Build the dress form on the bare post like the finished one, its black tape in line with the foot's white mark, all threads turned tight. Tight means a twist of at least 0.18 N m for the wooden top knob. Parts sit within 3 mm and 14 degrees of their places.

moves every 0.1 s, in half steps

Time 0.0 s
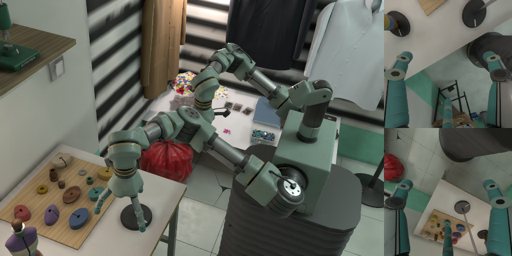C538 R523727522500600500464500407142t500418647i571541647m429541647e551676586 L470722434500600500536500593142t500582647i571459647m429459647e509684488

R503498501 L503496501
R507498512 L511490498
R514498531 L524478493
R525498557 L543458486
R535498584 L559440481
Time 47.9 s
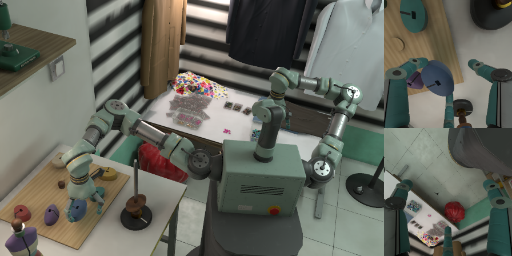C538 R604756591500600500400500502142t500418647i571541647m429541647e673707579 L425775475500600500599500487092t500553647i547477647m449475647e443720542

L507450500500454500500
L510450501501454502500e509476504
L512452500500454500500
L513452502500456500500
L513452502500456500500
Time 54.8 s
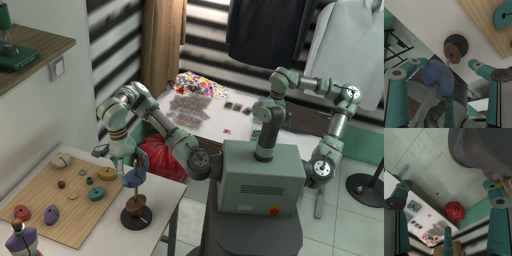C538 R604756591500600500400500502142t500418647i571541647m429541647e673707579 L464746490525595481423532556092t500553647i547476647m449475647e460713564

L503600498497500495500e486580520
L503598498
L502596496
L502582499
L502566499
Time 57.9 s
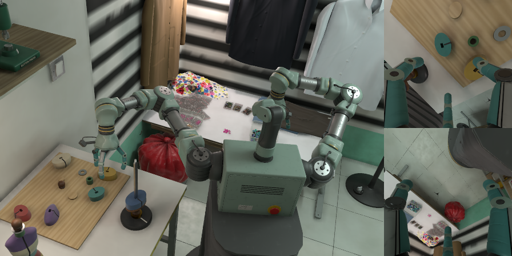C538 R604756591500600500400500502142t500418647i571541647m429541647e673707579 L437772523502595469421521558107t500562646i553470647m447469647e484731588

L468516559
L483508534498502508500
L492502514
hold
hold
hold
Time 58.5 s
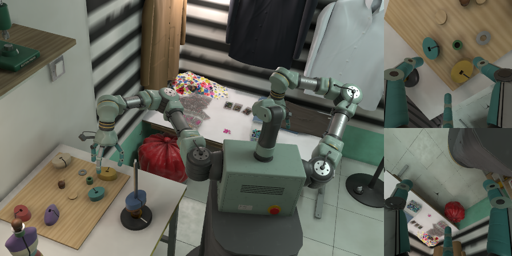C538 R604756591500600500400500502142t500418647i571541647m429541647e673707579 L432774531495594466421517559108t500562647i553469647m447469646e489735591

L502520496
L502542496
L502560496
L502560499
L502548499
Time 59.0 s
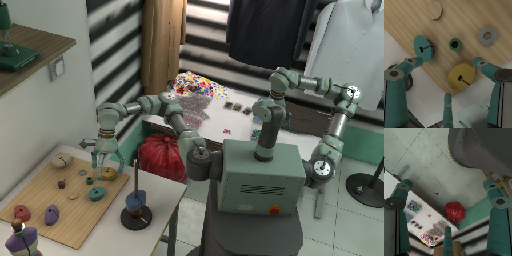C538 R604757591500600500400500502142t500418647i571541647m429541647e673707579 L432785531495594466421517559108t500562647i553469647m447469646e490740592

L502536499502500499500t500492500i497502500m504502500
L502522496t500491500i490506500m511506500
L501514497t500493500m510506500
Lt500493500i496502500m504503500
Lt500505500
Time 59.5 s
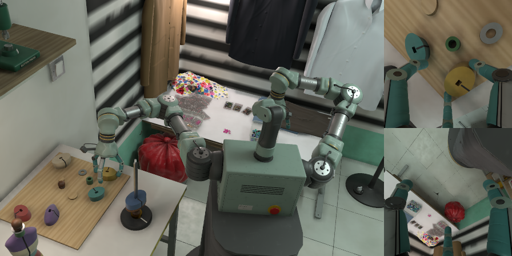C538 R604756591500600500400500502142t500418647i571541647m429541647e673707579 L432789531495594467421517559090t500554647i545474647m454472646e490744592

Lt500501500i496502500m505504500
Lt500498500i492505499m510507500
hold
Lt500491500i491505499m510507499
Lt500489500i493504499m509508499
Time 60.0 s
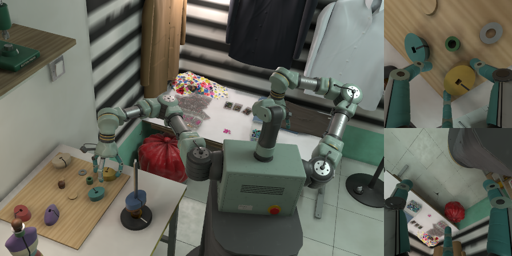C538 R604757591500600500400500502142t500418647i571541647m429541647e673707579 L432789531495594467421517559082t500556647i536479646m459473646e490744592

L502496496m508509499
L502486496t500491500m507510499
L503472498500502500500t500493499i501499500m505510499
L503452498500506500500t500495500i503498501m503509500
L504436495501512497500t500496500i505497501m502508500
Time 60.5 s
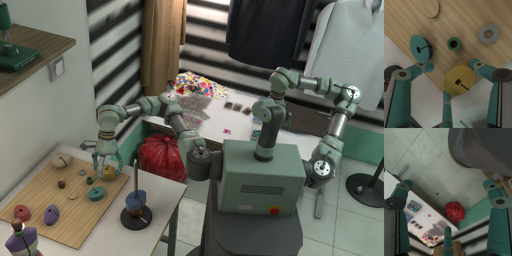C538 R604756591500600500400500502142t500418647i571541647m429541647e673707579 L432786531495594467422517560080t500555647i534480645m458473647e490741592

L508428490504524495500t500496500m502507500
L511426484508534493500t500494500i501499500m505507499
L514430480509540492500t500491500i497502500m509509499e492454491
L515430479509544492500i495503499m510509498
L517432478508544493500
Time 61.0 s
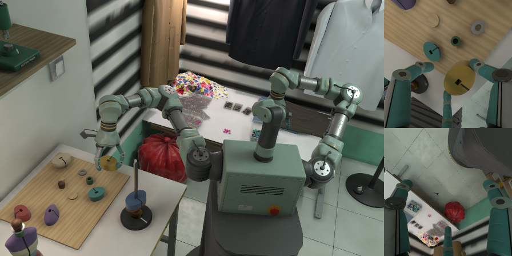C538 R604757591500600500400500502142t500418647i571541647m429541647e673707579 L435769528492596474442517580080t500555647i534480646m458473647e488731590

L520432476509544495500m509510499
L521434473507544496500t500493499i501499500m506510499
L521434473507546496500t500494500i504498501m504509500
L521434473507546496500t500496500i505497501m503507500
L521434473507546496500i505497501m503506500
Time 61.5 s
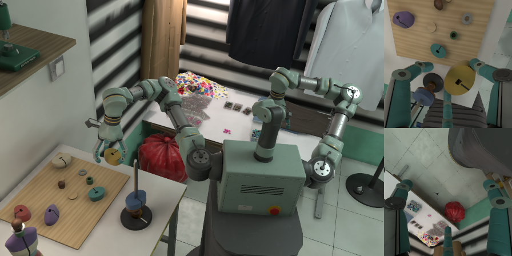C538 R604756591500600500400500502142t500418647i571541647m429541647e673707579 L439755523488598483473513595083t500556647i536479646m457474647e486719586

L521436473505544497500t500495500i502499500m505507499
L520436471504544500500t500491500i497502500m509509499e494452478
L522436470504546500500i495503499
L522436470505546501500t500490500m509510499
L523436472504546500500t500491500
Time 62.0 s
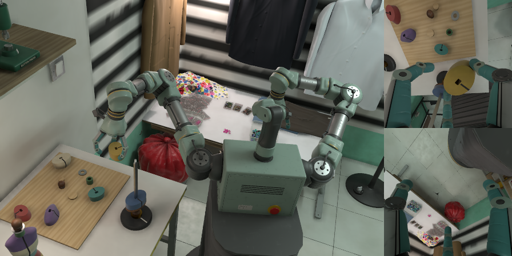C538 R604757591500600500400500502142t500418647i571541647m429541647e673707579 L443742518484598492507509599079t500555647i533481646m458473647e484706580

L523436472504544502500t500493500i501500500m506510499
L522436470504544502500t500495500i503498501m504508499
L523436469503546505500t500496500i504497501m504507500
L523436469503546505500i504497501m503506500
L525438468503546505500t500494500i501500500m506508499
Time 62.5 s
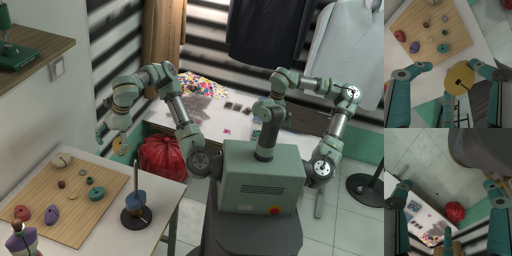C538 R604757591500600500400500502142t500418647i571541647m429541647e673707579 L447728512480598501541508591083t500555647i537478647m457474647e486693572

L525438468503544505500t500492499i497502499m509510498
L526440466501544506500t500491500i495503499m510510499
L526442466501544506500e516450457
L528442464501544509500t500492500i499501500m508510499
L530446461501544509500t500494500i502499500m505509499
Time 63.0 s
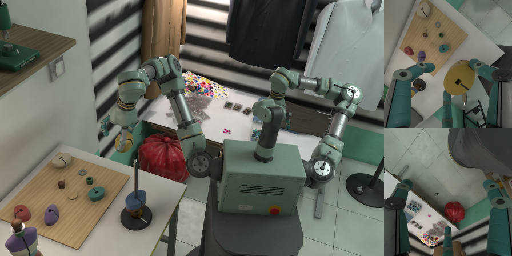C538 R604757591500600500400500502142t500418647i571541647m429541647e673707579 L453715505476597510568509572079t500555647i533481646m458473647e489680562

L533450459502544511500t500495500i504498501m504507500
L536458452500544512500t500496500i505497501m503506500
L540468450500544512500
L539482448499538510500t500494500i499500500m507509499
L538494451500532507500t500492500i496502499m510510498
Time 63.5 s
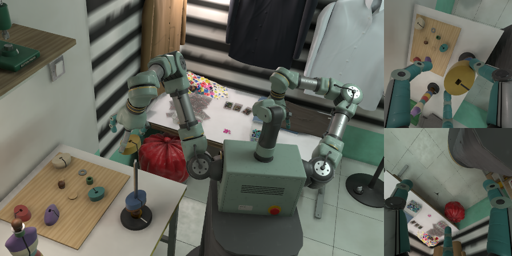C538 R604756591500600500400500502142t500418647i571541647m429541647e673707579 L460708496473595517586515549083t500555647i537478647m457473647e493670550

L534500456499520505500t500491500i495503499
L529502463499510503500
L518502475t500492500i499501500m507510499
L509500488t500494500i502499500m505509499
Lt500495500i504498501m503508500
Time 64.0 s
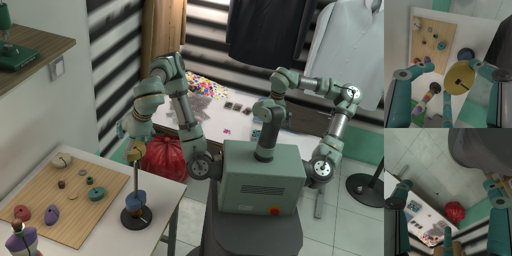C538 R604756591500600500400500502142t500418647i571541647m429541647e673707579 L465709490472594520589517541079t500555647i533481646m458473647e492667545

Lt500496500i505497501m503506500
Lm503506500
L501500497t500493500i499501500m508508499
L503510498t500491500i495503499m510510499
L503522498500502500500
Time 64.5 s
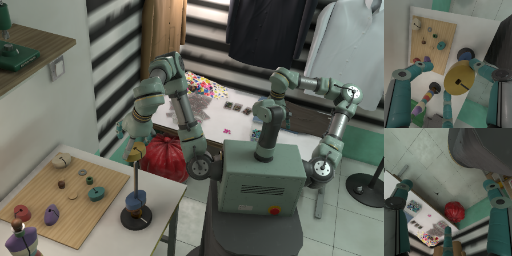C538 R604757591500600500400500502142t500418647i571541647m429541647e673707579 L465710490473594520589517542080t500555647i535480646m458474647e492667545

L504526500e477518512
L502524499t500493500i500499500m507510499
L501518497t500495500i503498500m505509499
L501514497i504497500m503507499
L501512497t500496500i505498501
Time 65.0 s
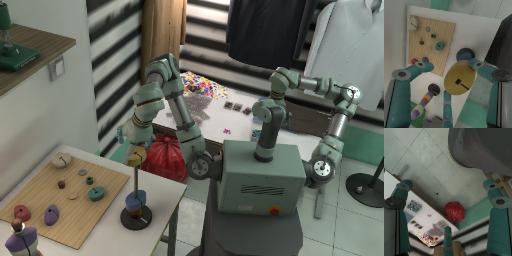C538 R604756591500600500400500502142t500418647i571541647m429541647e673707579 L465715490473594520590517541082t500555647i535479646m457474647e488670546

L502512499t500495499i502499500m505507499
L502514499t500492500i497502500m509509499
L502518499t500491499i495503499
L502520496t500491500m510510499
L502524496t500492500i499501500m508510499
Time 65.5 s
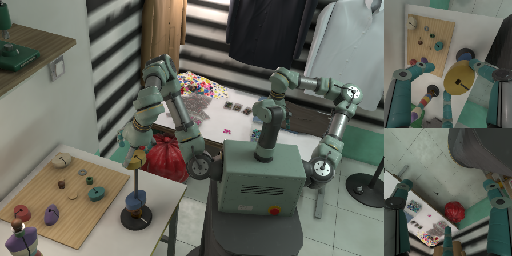C538 R604757591500600500400500502142t500418647i571541647m429541647e673707579 L465719490473594520590517541079t500555646i533481645m458473647e485672547

L501526497498500497500t500494500i502499500m506509499
L499530498494500494500t500495500i504498501m504507499
L498532501488500484500t500496500i505497501m503506500
L497534502482500478500t500497500
L495536503478500471500t500496500i502499500m504507500
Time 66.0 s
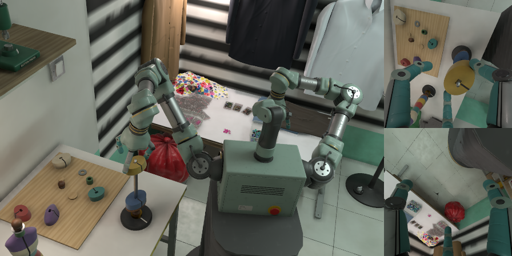C538 R604756591500600500400500502142t500418647i571541647m429541647e673707579 L465726490480597514591513540083t500555647i537479647m457473647e478679550

L495538503475500471500t500493500i497502499m508509499e441584545
L497540502474500469500t500491500i495503499m510510499
L498540501475500471500
L498540501477500470500
L497538499478498471500t500493500i501499500m507509499
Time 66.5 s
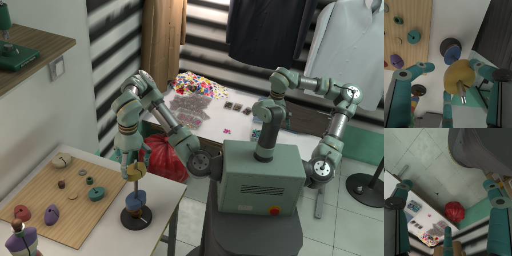C538 R604756591500600500400500502142t500418647i571541647m429541647e673707579 L464736491505600493592498539079t500555647i533481646m458473647e466697559

L497536499479498473500t500495500i503498500m505508499
L499534498482500478500t500496500i504497500m503507499
L502532499483500480500t500497500i504498501m503506500
L502534499485500483500t500495500i502499501m504507500
L502548499490500487500t500492500i497502500m507509499
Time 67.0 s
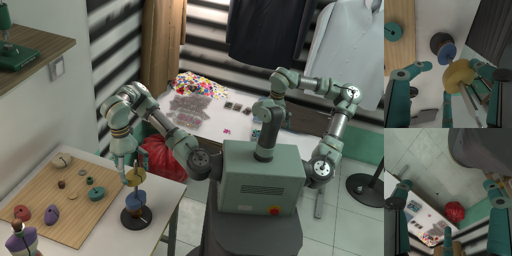C538 R604756591500600500400500502142t500418647i571541647m429541647e673707579 L464743491520596480591489540083t500555647i538478646m458473647e461713565

L502564499t500491500i495503499m509510499
L502580496
L502588496t500492500i498501500m508510499
L503580498t500494500i502499500m505509499e498552515
L502566499t500496500i504498501m503508500e499546514
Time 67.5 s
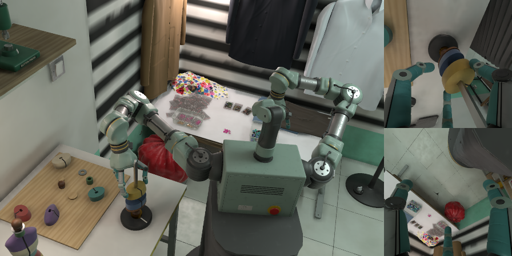C538 R604756591500600500400500502142t500418647i571541647m429541647e673707579 L464761490523595478591487540080t500555647i534481646m458473647e459725568

L502544499i505497501m503507500
L503528498t500497500m502506500
L503512498t500495500i501500500m505507499
L503504498i498501500
L501500497t500498500i499501500m502502500
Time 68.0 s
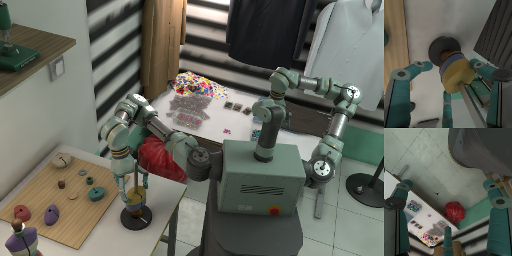C538 R604757591500600500400500502142t500418647i571541647m429541647e673707579 L464766491523595478591487540082t500555647i537479647m458473646e459730569

L500500500t500501500i501500500m499500500
L497498502t500502500i503498500m498499500
L495498503t500503500i504497500m497499500
L493496504t500504500i505497500m496498500
L493496504t500509500i515491500m491496500
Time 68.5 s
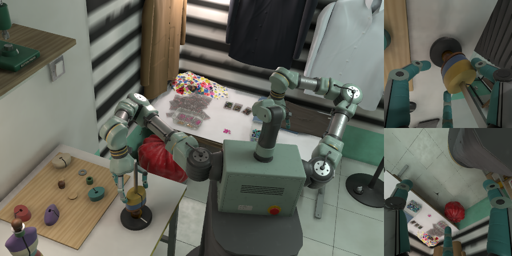C538 R604757591500600500400500502142t500418647i571541647m429541647e673707579 L463766491523595478591487540091t500559647i541476647m454471647e459729570

Lt500505500
Lt500501500m494498500
hold
hold
L485486509m499500500
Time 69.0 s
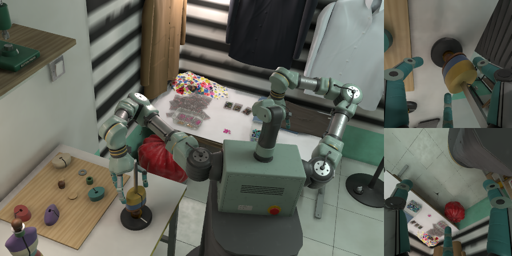C538 R604756591500600500400500502142t500418647i571541647m429541647e673707579 L462766492523595478591487540108t500562647i553469647m447469647e460729570

L464478522t500493500i496502500m503502500
L430470531501500502500t500487500i490506500m510506500
L404472530503500505500i489506500m510506500
L383482515509500511500i490506500m510506500
L374496502516502518500t500497500i495503500m509505500
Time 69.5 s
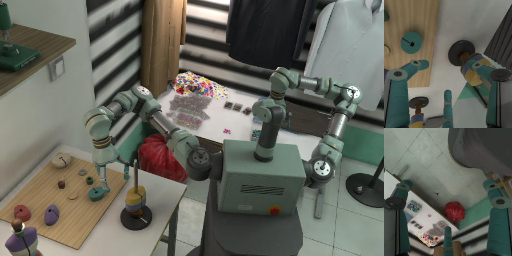C538 R604757591500600500400500502142t500418647i571541647m429541647e673707579 L444762498520596481591489540082t500549647i542476647m458475647e462721570

L372508486520502521500t500497500i496503500m504503500
L373514479521502523500t500497500i496502500m504503500
L372516475522502524500t500496500i496502500
L372518475520504525500t500499500i499501500
L373518472520504525500t500492499i491505498m510505498
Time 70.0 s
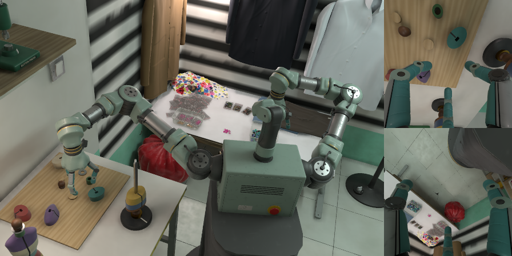C538 R604756591500600500400500502142t500418647i571541647m429541647e673707579 L418765495506600494593497537073t500546647i538478647m462479647e454712555

L374520469520504525500t500497500i499501500m501500500
L374522469520502525500t500493499i492504499m507504499
L374522469520502525500t500502500i503498501m496498501
L374522469520502525500t500502500
L374522467520502525500
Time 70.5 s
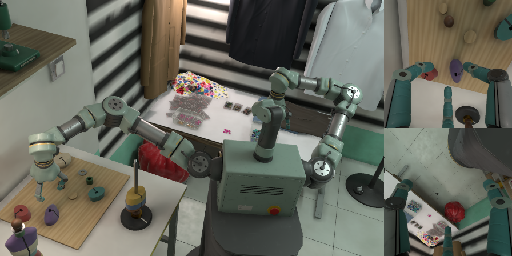C538 R604756591500600500400500502142t500418647i571541647m429541647e673707579 L387770489487599511593508536067t500542646i536479647m465480647e444712535

L374522467519502524500
L377522467519502524500
L397518474514502519500e471558403
L423516481508502514500e477562423
L456508489
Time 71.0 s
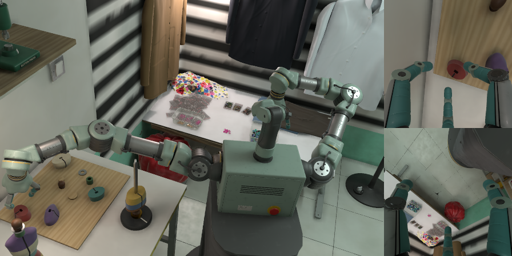C538 R604756591500600500400500502142t500418647i571541647m429541647e673707579 L363774484475594522592516536069t500543646i537479647m464479647e436722512

L482504494502500503500
hold
hold
hold
hold
hold
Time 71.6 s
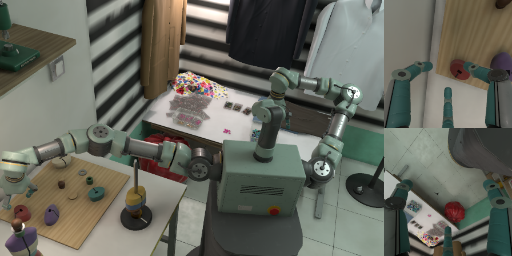C538 R604756591500600500400500502142t500418647i571541647m429541647e673707579 L362775484474594522592517536069t500543646i537479647m464479647e436724509

L502520499
L502542499500502500500e494534509
L501560497e495542510
L501560495e495538508
L502548496
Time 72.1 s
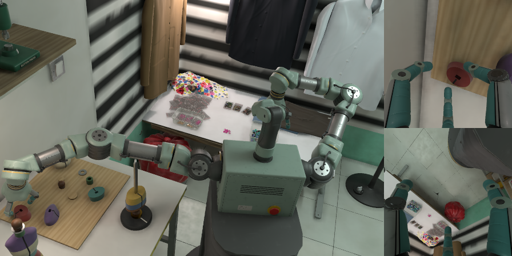C538 R604756591500600500400500502142t500418647i571541647m429541647e673707579 L362785484474594522592517535069t500543646i537479647m464479647e435730511

L502536496t500496500i496502500m504502500
L503522498t500488500i490506500m510506500
L502512499i490506500m510506500
L502504499t500498500i497502499m503502499
Lt500497499i494503498m507504498
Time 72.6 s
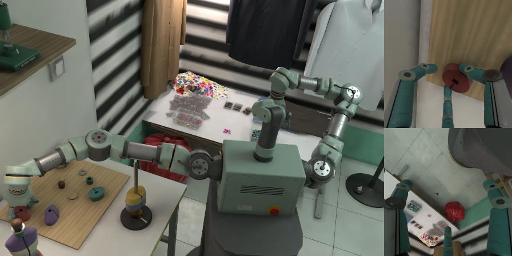C538 R604757591500600500400500502142t500418647i571541647m429541647e673707579 L362789484474594522592517535052t500535647i529484646m470482647e434732511

Lt500495499i493504498m508506497
Lt500494498
Lt500493499i495503499m507507498
hold
hold
L502486499m506508497
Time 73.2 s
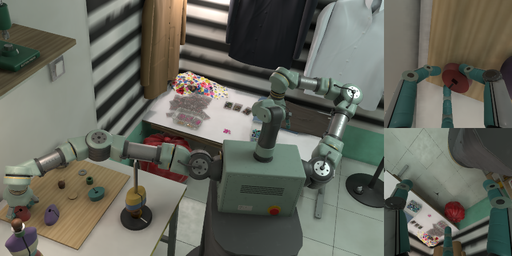C538 R604757591500600500400500502142t500418647i571541647m429541647e673707579 L362789484474594522592517535044t500533646i521488644m473482646e434732511

L502472499
L506448499498496501500
L515428498499490498500
L537412499498478497500t500493498m505509498
L558406500498466492500
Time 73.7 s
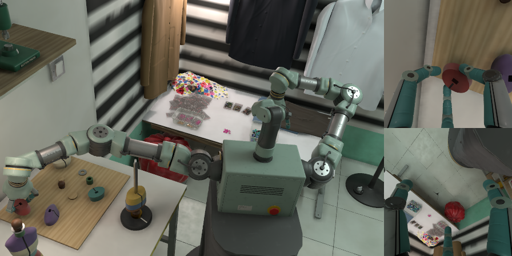C538 R604756591500600500400500502142t500418647i571541647m429541647e673707579 L364779484474594520590516540044t500534647i521488644m473482646e435726514

L575406501499458491500
L585410502498456489500
L592416500498456489500
L593418499498454492500
L594420501498454492500
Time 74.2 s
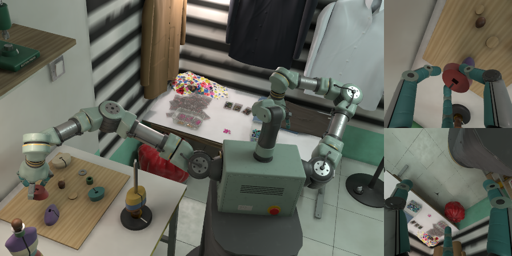C538 R604757591500600500400500502142t500418647i571541647m429541647e673707579 L382760484475596510573512567044t500533647i521488644m473483646e442711530

L594420501497454495500
L596420500497454495500
L598420499497454495500
L598422499498454497500m505509498
L598424499496454498500
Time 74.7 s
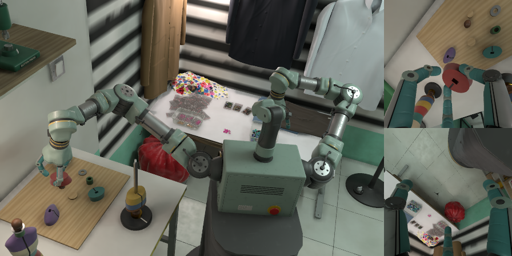C538 R604757591500600500400500502142t500418647i571541647m429541647e673707579 L401745484476597500549512586044t500533647i521488644m472483646e452701542

L596424500497454499500
L598424499497454499500
L599426501497454499500e542474538
L600426500496454500500e541478536
L600428500495456503500e540480534
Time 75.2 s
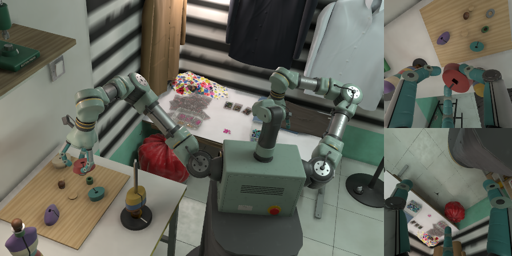C538 R604757591500600500400500502142t500418647i571541647m429541647e673707579 L424727484478597489513514598044t500533647i521488644m472483647e461694550

L600428500496456505500e542478531
L602432499496456505500
L605434499496454505500
L608442500497454507500
L610450501495456508500
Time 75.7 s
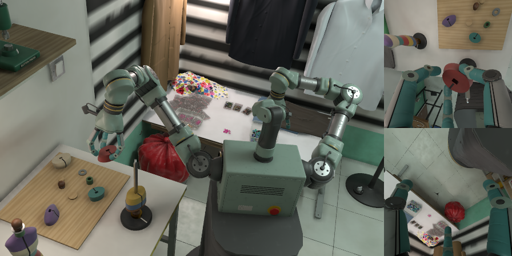C538 R604756591500600500400500502142t500418647i571541647m429541647e673707579 L444714484479595479482517597044t500533647i521488644m472483647e470689556

L605468499497462507500
L593484499496470505500
L573498497499480503500e501510513
L555502497
L531502497
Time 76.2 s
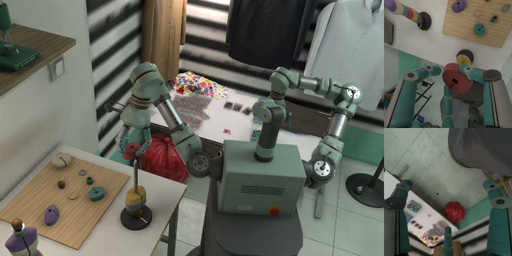C538 R604756591500600500400500502142t500418647i571541647m429541647e673707579 L465709484480594472458517589044t500533647i521488644m472483647e473689559

L515500498
hold
hold
hold
L502508496498502501500
L502520496499506503500
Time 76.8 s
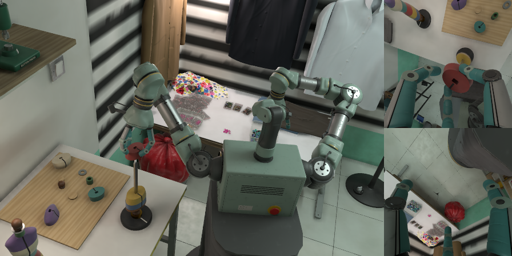C538 R604757591500600500400500502142t500418647i571541647m429541647e673707579 L467710484480594472458518589044t500533647i521488644m472483647e473690559

L502526496
L502522496
L502518496
L501514497
L501512497
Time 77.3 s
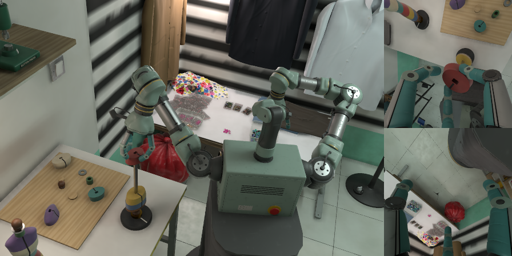C538 R604756591500600500400500502142t500418647i571541647m429541647e673707579 L467715484479594473460517590044t500533647i521488644m472483647e471692560

L502512499
L503516498
L503518498
L502522496
L502524496
